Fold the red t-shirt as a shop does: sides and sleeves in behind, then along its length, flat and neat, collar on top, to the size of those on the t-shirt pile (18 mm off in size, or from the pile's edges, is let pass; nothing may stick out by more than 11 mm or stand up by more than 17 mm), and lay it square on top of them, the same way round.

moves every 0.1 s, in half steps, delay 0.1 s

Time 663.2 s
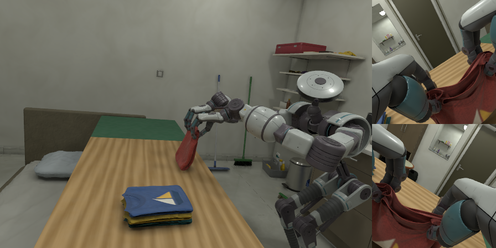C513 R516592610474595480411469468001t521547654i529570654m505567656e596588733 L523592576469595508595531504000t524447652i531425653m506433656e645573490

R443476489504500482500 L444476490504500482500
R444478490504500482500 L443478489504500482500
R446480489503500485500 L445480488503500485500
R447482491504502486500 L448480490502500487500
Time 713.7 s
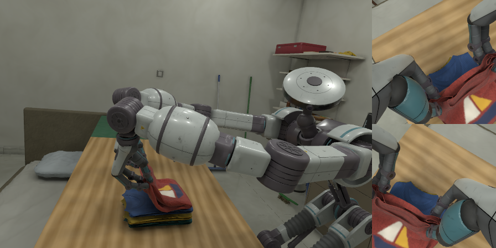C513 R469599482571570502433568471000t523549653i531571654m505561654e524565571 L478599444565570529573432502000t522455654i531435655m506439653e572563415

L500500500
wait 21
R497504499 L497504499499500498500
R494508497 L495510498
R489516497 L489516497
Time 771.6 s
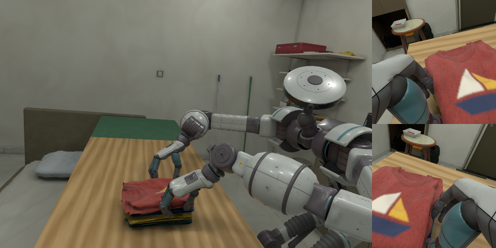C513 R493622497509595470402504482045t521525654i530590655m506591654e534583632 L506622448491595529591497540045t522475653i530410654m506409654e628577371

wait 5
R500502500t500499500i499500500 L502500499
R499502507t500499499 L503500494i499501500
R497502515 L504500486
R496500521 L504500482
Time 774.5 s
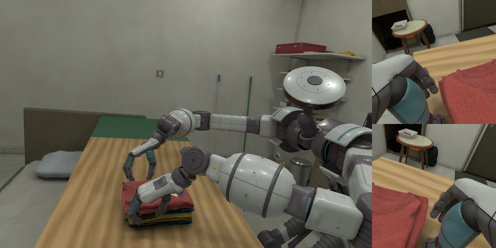C513 R467622496510595470402504481045t522526654i529590655m506591654e531582625 L484622434491595530592496540046t522475653i530409654m506409654e617578376

R499500494 L495500503
R501500493 L498500505
R502500492 L498498505
R503500489 L499500507
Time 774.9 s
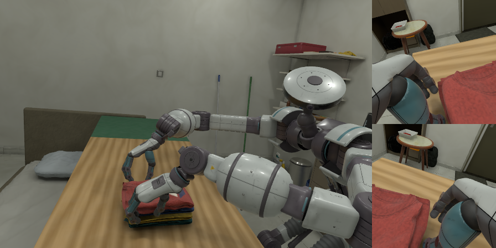C513 R466623494509595470402504482045t522526654i529590655m506591654e530582624 L482622435491595529591497540046t522475653i530409654m506409654e615578377

R505500488 L499500507
R505500488 L498500508
R505500488 L498500508
R502500487 L498502508
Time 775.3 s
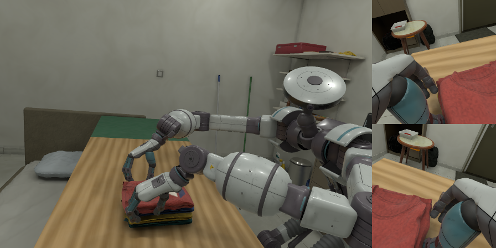C513 R467622492509595470402504482045t522526654i529590655m506591654e530583622 L482622436491595529591497540046t522475653i530409654m506409654e615578377

R502502487 L498502508
R503502489i501500500 L497500506
R503504489t500499499 L498500505
R502504492 L498502505i499501500
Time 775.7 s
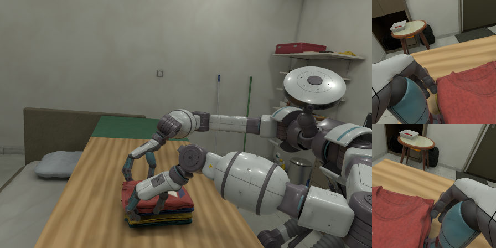C513 R468622490509595470402504482044t521526654i530590655m506591654e529583620 L482622438491595529591497540046t522475653i530408654m506409654e614578378

R502504492
Ri500501500 L499502503
R501502497t501500500
Li500501500
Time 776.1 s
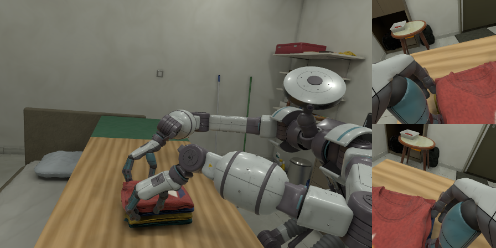C513 R468622489509595470402504482045t521525653i530591655m506591654e529583619 L482622438490595529591497540046t521475653i529409654m506409654e613578378

Rt501500501
Rt501500501 Li501502501
hold
L499502498
Rt501500500
hold
Li500500499
hold
L500502500i500499499
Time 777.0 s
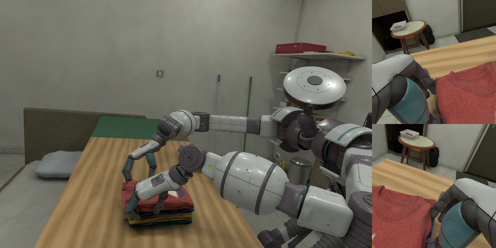C513 R468623489509595470402504482045t522525653i530591655m506591654e529583619 L481623438490595529591497540045t521475653i530410655m506409654e613578378

hold
Li499499500
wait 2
Rt499500500
hold
R499500503
R498500505 L500500496
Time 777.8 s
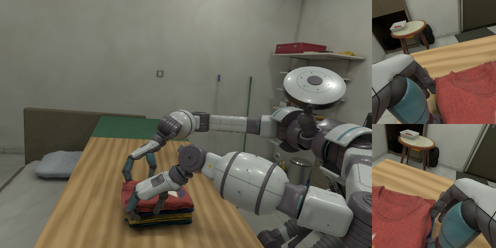C513 R468623489509595470402504482045t522525653i530591655m506591654e529583619 L481623438491595529591497540045t521475653i529409654m506409654e613578378

R497500511 L502500492t500500501i501500501
R496502514 L503500489
R495500516e504496511 L504500486
R494500517e504490516 L504500486t500500499
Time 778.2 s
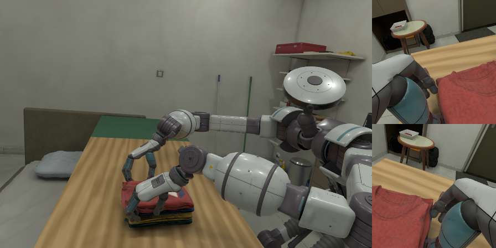C513 R467623491509595470402504482045t521525653i530591655m506591654e530583620 L482623436491595529591497540046t521475654i530409655m506409654e614578378

R494500517e504492516 L504500486t500500499i500500499
R495502516e504502511 L504502486
R496500514e504502511 L502500487
R498500513 L503500489
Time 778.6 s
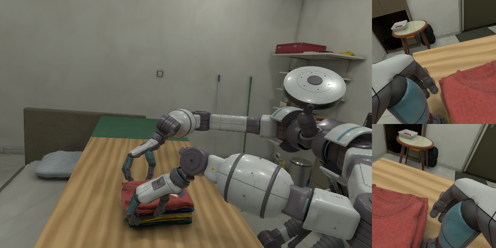C513 R466623494509595470402504482045t521525653i530591655m506591654e530582623 L483623433491595529591497540046t521475653i530409654m506409654e616578377

R499500510
hold
L500500500
hold
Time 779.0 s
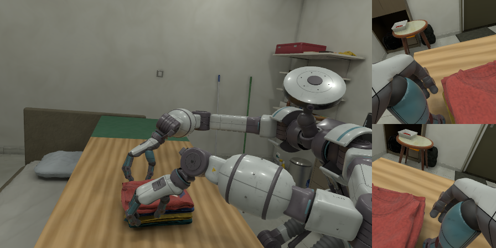C513 R466623496509595470402504482045t521525653i530591655m506591654e531582625 L483623432491595529591497540046t521475653i530409654m506409654e617578376

hold
R506498503501500502500t500496500i500503500m500503500 L509496500t500504500i500496500m500496500
R514492508499502503500t500493500i500507500m500507500 L517492502499500503500t500508500i500492500m500492500
R521488513498502505500t500490500i500509500m500510500 L524488502498500505500t500511500i499490500m500490500
R524486514498502505500t500489500i500510500m500511500 L529488502498500505500t500511500i499489500m500490500
R527488515498502505500t500489500i500510500m500510500 L531486503498500505500t500511500i500489500m500490500e529490486
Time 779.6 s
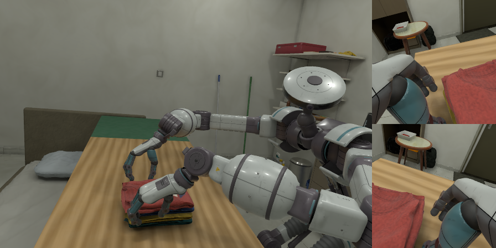C513 R468621497507595470402502483058t521519653i530598655m506598654e532582627 L486621433489595529591498540061t521482653i530401654m506401654e619578375

R529488515498502505500t500489500i500511500m500510500 L535486505498500505500t500511500i500489500m500489500
R534486515499502507500t500489500i500510500m500510500 L539486508497500506500t500510500i500491500m500490500
R538484515499502507500 L543486510497500506500m500494500
R542486513499504507500e511494524 L544488512497500506500
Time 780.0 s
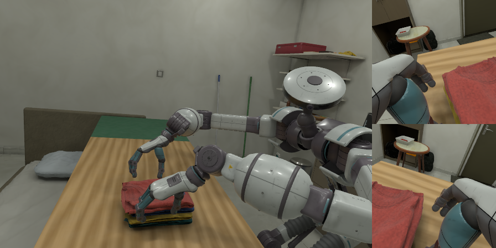C513 R474619501502595469401497484086t521505653i530612655m506611655e534582633 L493618434484595527591503541088t521496653i530387654m506388654e626577372

R543488510498504508500e511492524 L545488514497500506500
R544488509498504508500 L546490516498500508500
R546492508499502507500 L547490517498500508500
R549492505499502507500 L548492519497500506500
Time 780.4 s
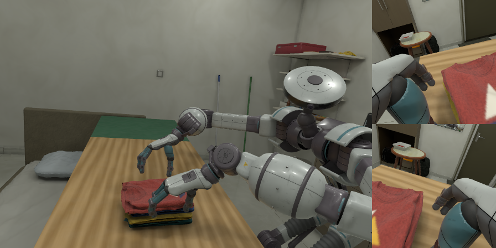C513 R482616503495594467401490487093t521501653i530614655m506615654e536581638 L502616436479595525591510541093t521499653i530385654m506385654e634577369

R549494502499500507500 L550494520497502506500
R553494500501498506500e505496509 L552496523496502505500e533494488
R556496501501498506500e502494508 L552496526496502505500e530492492
R552494498501498506500e502496508 L544494528498500504500
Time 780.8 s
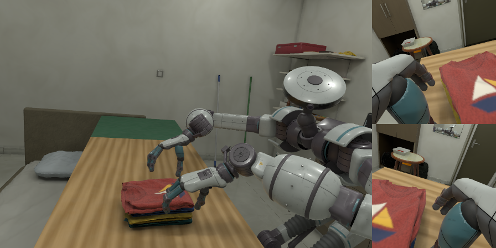C513 R492615504490594467402485487093t521501653i530614655m506615654e538582640 L512615440474594522590515540093t521499653i530385654m506385654e641577367

R546500499500498504500e503504505 L533498530498502504500
R532502496500498504500e500502500 L518502531498502504500
R524508493500498504500 L507510528498500505500
R514512485 L500514528498500505500
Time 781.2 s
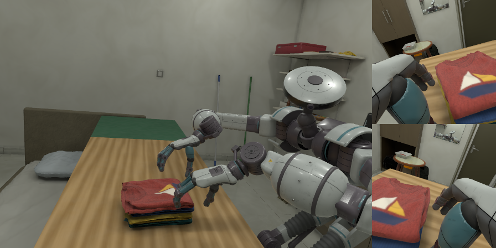C513 R502614504486593467403481486093t521501653i530614655m506615654e538582641 L519614446471594520590520539093t521499653i530385654m506385654e643576366

R510516478499500503500 L496516525498500505500
R507518475499500503500 L495518524
R505518476499500503500 L493516520499500503500
R502512487 L496510514
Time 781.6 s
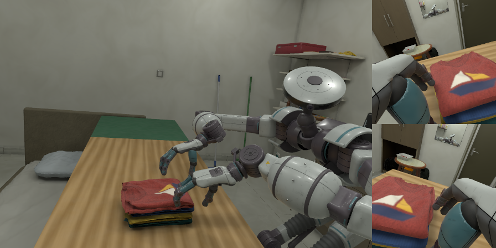C513 R504617500484593467403478486093t521501653i530614655m506615654e537584638 L518617452468593519589523539093t521499653i530385654m506385654e640579367

hold
R500500500
hold
hold
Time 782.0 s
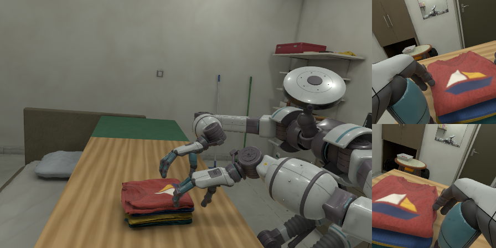C513 R504618498483593466404477486093t521501653i530614655m506615654e536586636 L517618453467592519589524539093t521499653i530385654m506385654e638580368

hold
R498500501 L497500499
hold
R498500501
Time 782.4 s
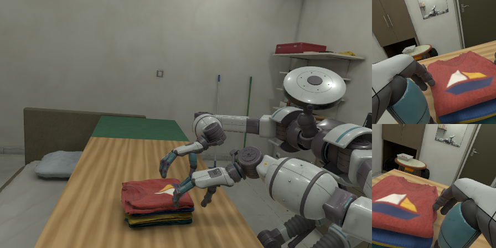C513 R504618498483593466404477486093t521501653i530614655m506615654e536586636 L517618453467592519589524539093t521499653i530385654m506385654e638580368

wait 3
R499500498 L497500499
R497500499500502500500 L496500500
R495502498 L494502501501500502500
R494502497499504498500 L494502501
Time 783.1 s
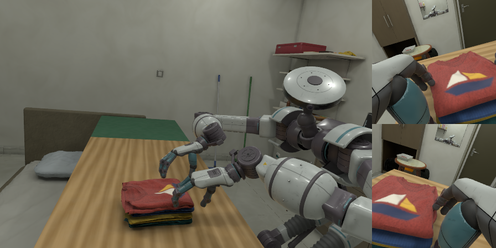C513 R504618498483593466404477487093t521501653i530614655m506615654e536586636 L517618453467592519589524539093t521499653i530385654m506385654e638580368

R494504497499504498500 L494504501499498503500
R494504497498504501500 L494504501
R495506498498506501500 L494508501501498502500
R496508498499506498500e497500490 L494508501501498502500
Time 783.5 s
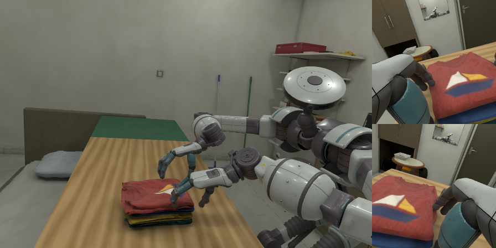C513 R503619497483593466403478489093t521501653i530614655m506615654e535586635 L515619453465592519588525539093t521499653i530385654m506385654e637581368

R498510497499504498500e498500492 L496508500
R496510498e499498498 L497508499
R497512499500502500500e499504498 L497510499
R496510498 L498510501
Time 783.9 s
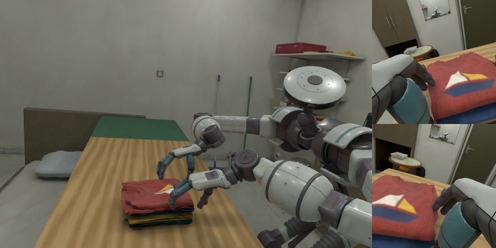C513 R502621497482592466403478492093t521501653i530614655m506615654e535587634 L514620453465592519588526540093t521499653i530385654m506385654e636582369

R498512497 L498510501
R499512498501500497500 L499510498
R500512500 L499510498
R500508500 L500508500
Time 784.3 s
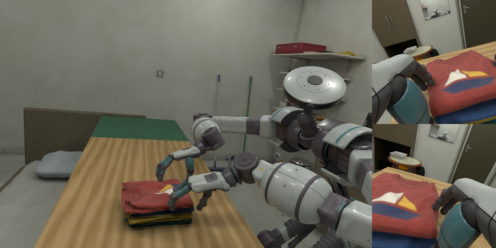C513 R501623497482593466402479493093t521501653i530614655m506615654e535588633 L514622453464592519588526540093t521499653i530385654m506385654e636583369

R500506500i499501500
L500502500
hold
hold
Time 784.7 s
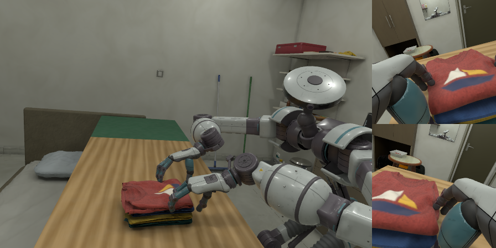C513 R501624497483593466402479493094t521501653i529615655m506615654e535589633 L514623453464592519588526540094t521499653i530385654m506385654e636584369

hold
hold
Li500501501
Ri501499500
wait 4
Ri500500499 Li500500499
hold
hold
hold
Ri499500501 L500502500501498497500
hold
R500502500501500497500 L498502501500500496500
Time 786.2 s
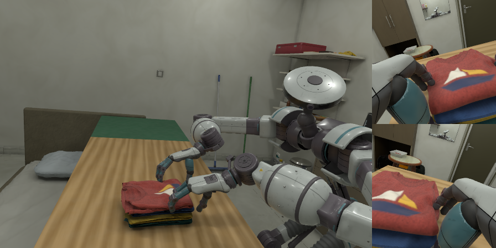C513 R501624497483593466402479493094t521501653i530615654m506615654e535589633 L514623453465592519588526541094t521499653i530385654m506385654e636584369

L497502499502500495500
L499502498i500501501
hold
Ri501499500
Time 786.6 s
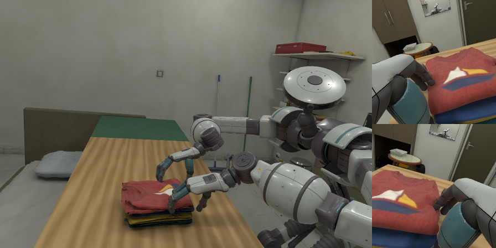C513 R501624497484593467402481493094t521501653i529615655m506615654e535588633 L514624453467592519588523541094t521499653i530385654m506385654e635583369

hold
Li500502500
Rt500501500i500498500m500498500 L500502500500500500500t500497500i500501500m500502500
R503502501t500504500i500496500m500496500 L504502502499500503500t500496500i500504500m500504500
R507500501499500503500i500498500m500499500 L506502503499498503500t500495501i500502500m500501500
